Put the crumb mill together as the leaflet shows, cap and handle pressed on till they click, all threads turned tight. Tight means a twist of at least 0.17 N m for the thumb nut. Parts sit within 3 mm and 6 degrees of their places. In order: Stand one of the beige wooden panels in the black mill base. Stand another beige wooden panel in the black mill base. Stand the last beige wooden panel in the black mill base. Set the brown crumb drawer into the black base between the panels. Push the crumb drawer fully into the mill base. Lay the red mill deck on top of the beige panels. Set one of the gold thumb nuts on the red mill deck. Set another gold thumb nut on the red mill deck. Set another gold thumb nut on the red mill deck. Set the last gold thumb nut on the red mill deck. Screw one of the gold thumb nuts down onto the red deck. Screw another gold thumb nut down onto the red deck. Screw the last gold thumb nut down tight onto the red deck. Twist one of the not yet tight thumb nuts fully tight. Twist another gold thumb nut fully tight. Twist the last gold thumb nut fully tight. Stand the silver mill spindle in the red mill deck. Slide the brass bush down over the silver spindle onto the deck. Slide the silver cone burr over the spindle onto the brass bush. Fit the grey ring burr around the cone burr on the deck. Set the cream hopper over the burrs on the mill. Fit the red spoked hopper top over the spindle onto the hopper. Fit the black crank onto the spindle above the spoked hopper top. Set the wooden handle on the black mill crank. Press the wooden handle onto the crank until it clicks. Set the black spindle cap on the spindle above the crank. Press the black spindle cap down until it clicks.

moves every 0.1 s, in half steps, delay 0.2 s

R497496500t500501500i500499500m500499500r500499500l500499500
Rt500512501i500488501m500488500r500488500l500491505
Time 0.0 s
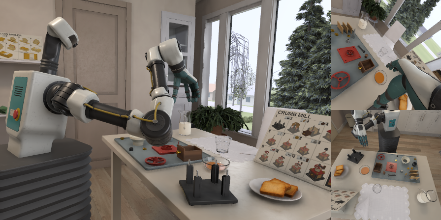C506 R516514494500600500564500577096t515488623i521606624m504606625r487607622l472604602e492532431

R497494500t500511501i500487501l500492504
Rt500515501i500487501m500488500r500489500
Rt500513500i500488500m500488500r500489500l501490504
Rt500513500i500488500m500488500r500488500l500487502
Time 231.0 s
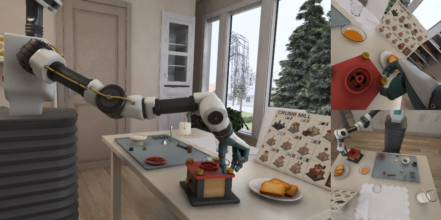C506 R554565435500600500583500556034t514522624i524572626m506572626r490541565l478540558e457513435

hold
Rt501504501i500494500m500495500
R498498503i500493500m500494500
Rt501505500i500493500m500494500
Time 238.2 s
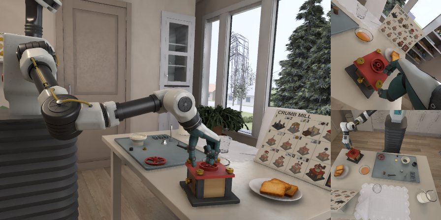C506 R530559430500600500585500553047t515516624i524578625m506578625r490540566l479539560e432520401

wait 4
R497498500
hold
hold
hold
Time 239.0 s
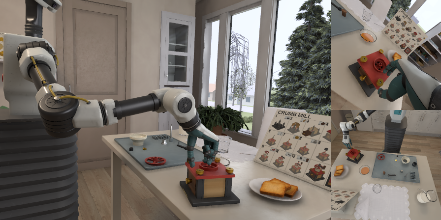C506 R529559430500600500582500557047t515516624i524578625m506578625r490540566l479539560e431518399

R499508502t500505500i500495500m500495500
R499518502
R499524502i500495500m500495500
R498524499t500504500i500495500m500495500
R497518500i500495500m500495500
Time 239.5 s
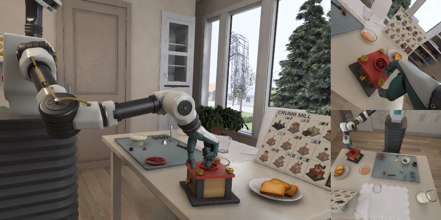C506 R529561430500600500582500557040t515519624i524574625m506575625r490540566l479539560e431520400

R497510500t500503500i500495500m500495500
R499502502t500504500i500495500m500495500
Ri500495500m500495500
Rt500504500i500495500m500495500
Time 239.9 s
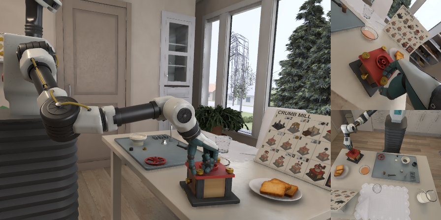C506 R529566430500600500582500557031t515523624i524568625m506569625r490540566l479539560e431522402

Rt500504500i500495500m500495500
Rt500504500i500495500m500495500
Rt500499500i500495500m500495500
Ri500500499m500495500
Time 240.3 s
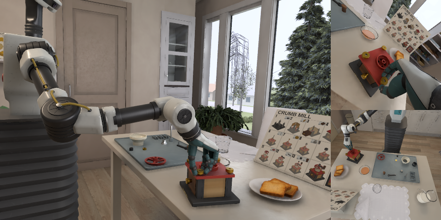C506 R529566430500600500582500557021t515527624i524563625m506563625r490540566l479539560e431522402

Rt501512497i499494498m500496498r500500499l500500499
R496498499500504500500t502524493i498489496m500491495r500500497l501500497
R496496499500528500500t502528490i498486495m499489493
R496496502500556500500t502521493i498489496m499491495r500500497
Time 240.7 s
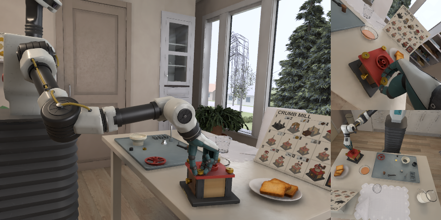C506 R529566430500600500582500557018t515526624i524561625m506559626r490540566l479539560e431522402

R496496502500572500500t503521493i498488496m499490495r500500497l501501497
R496496502500576500500
R499496502500576500500t504523492i497486495m500488495r500500497
R498496503500578500500t504526490i497485494m500487494r500500497l500500498
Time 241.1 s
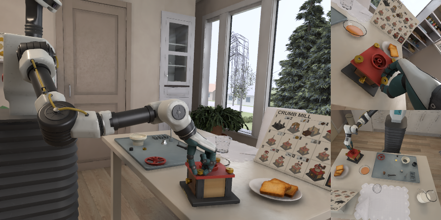C506 R529566429500600500594500533015t514529624i524560625m506560625r490540562l479539557e428526403

R498496503500578500500t505530488i497484493m500486493l500500498
R498496503500574500500r499501497l500500498
R498496503500570500500i497484494l500501498
R498496503499560502500t506530488
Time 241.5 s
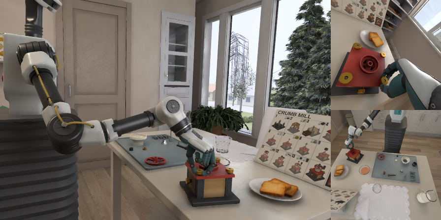C506 R529566429500600501596500472015t514530624i524560625m506559625r491540559l479540553e428536416

R498496503499544502500
R498496503499528502500t508530488m498485493r500502499l500501499
R498496503500516500500
hold
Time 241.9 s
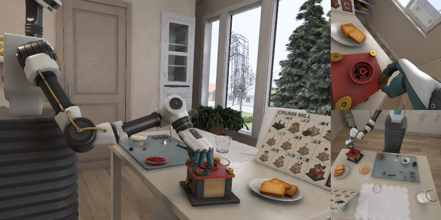C506 R529566429500600500575500434015t512530624i525559625m507560625r490541557l479541552e433540430

hold
R499494504t507523492i497488495m499489495
Rt502508498i499496498m500496498
R498492503t500499500i500501500m500501500
R498492503500492500500t500497500i500503500m500503500
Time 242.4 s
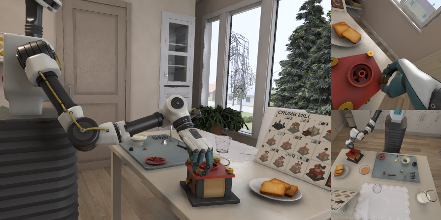C506 R529566429500600500570500429015t513530624i525559625m507560625r490543556l478542551e434540432

R499494502500460500500t500495500i500505500m500504500
R499494502500426500500t502491500i500511500m500511500r500498504l500499504
R497496500500408500500t502494500i499509500m500510499r500499504l500499503
R496496499500402500500t502498500m500506500r500498507l501498506
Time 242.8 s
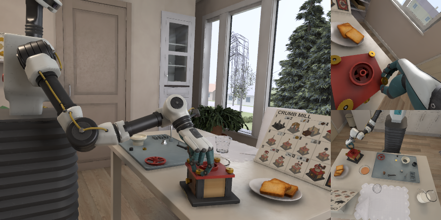C506 R529566430500600500578500437021t513526624i525563625m507564625r490543556l478542551e433539429

R497496500500402500500l500500503
R499494502502404501500r500500504l500500503
R499494502503410500500r500500502l500500502
R497496500501416498500r500500502
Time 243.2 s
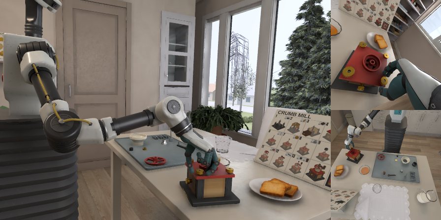C506 R529566429500600499600500501035t515521624i524572625m507572625r490541562l478540556e428531408

R497496500501438498500
Rr500500502l500500501
hold
R497494500500500500500
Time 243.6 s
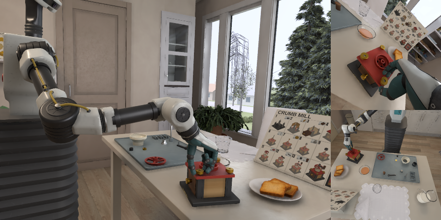C506 R529566430500600500583500555035t515522624i524572625m507572625r490540565l478540558e431522402

Rl501499501
Rm500498500
R499498502t500504500i500496500m500495500
R499500502m500495500
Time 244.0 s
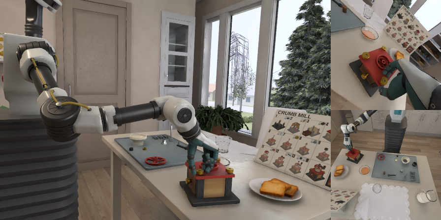C506 R529565430500600500582500557035t515522624i524572625m507572625r490541566l478539559e431522402

Ri500496500m500495500
Rt500503500i500496500m500495500
Rt500503500i500496500m500495500
Rt500503500i500496500m500494500
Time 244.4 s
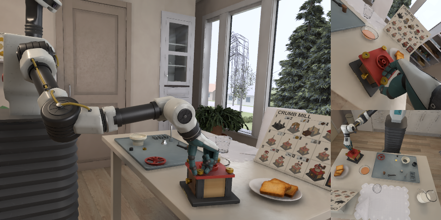C506 R529566430500600500582500557026t515526624i524568625m507566625r490541566l479539560e431522402

R497496500500508500500t500504500i500495500m500494500
R497496500500522500500t500498500i500496500m500499499
R496496502500530500500i500495500m499500499
R496498502500534500500t500502500i499500500m499497499
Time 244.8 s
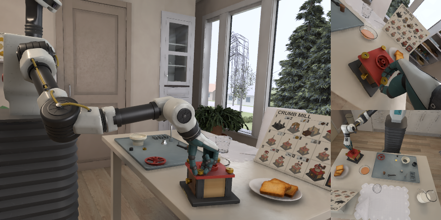C506 R529566430500600500584500554019t515527624i524562625m507562626r490541566l479539560e431522402

R497496500500526500500t501515497i498495498m499491497r500500498l500500499
Rt502526492i498490496m499486494r500500497l500500497
Rt502523492l501500497
Rt502521493r500500497
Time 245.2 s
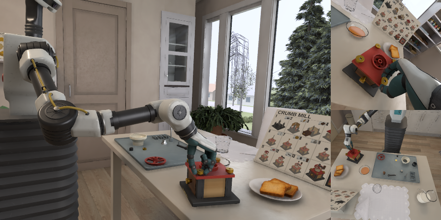C506 R529566430500600501593500536017t515529624i523561625m506561626r490541566l479539559e429524402

Rt502521493i498490497m500487495r500500497l501501497
Ri498489496
Rt502522492r500500497
Rt502523492m500487494r500500497l500500498
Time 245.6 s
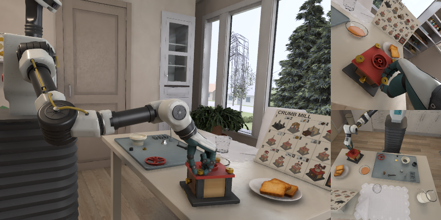C506 R529566430500600500593500536015t515530624i524560625m506560625r490540562l479539555e428525402

Rt502524492i497489496l500500498
Rt502524491m499486494r500501497l500500498
Rt502525491l500501498
Rt503526490i497488495m499486493
R497496500500508500500t503527490m500486493r499501499
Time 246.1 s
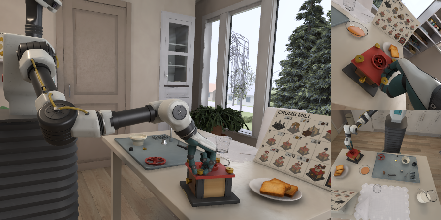C506 R529566430500600500593500536015t515530624i524560625m506560626r490541558l479540552e428525402

R498496499500534500500t503529488i498486494m500484492l500501499
R497496500500560500500r499501499
R497494500498574499500r500501499
R499494502498578499500t504529488i496487495
